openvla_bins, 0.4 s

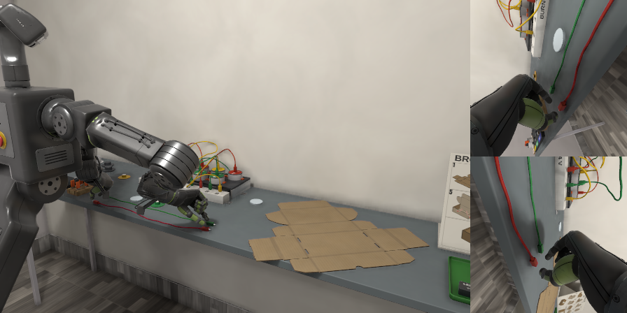R -103 211 1147, 71 71 2, 24 -26 93, 9, tips 15 30 125, 15 64 125, 6 44 74, -10 40 66, -22 39 59. L -546 153 1362, -56 62 55, -53 24 -81, 9, tips 15 -30 124, 15 -64 125, 6 -44 74, -10 -41 66, -21 -39 59. Base. Camera 1339, 0 -97 -26

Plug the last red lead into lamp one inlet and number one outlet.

128 128 128 128 128 128 24 128 128 128 128 128 128 128 128 128 128 128 128 128 128 128 128 128 130 128 128 128 25 128 128 128 128 128 128 128 128 128 128 128 128 128 128 128 128 128 128
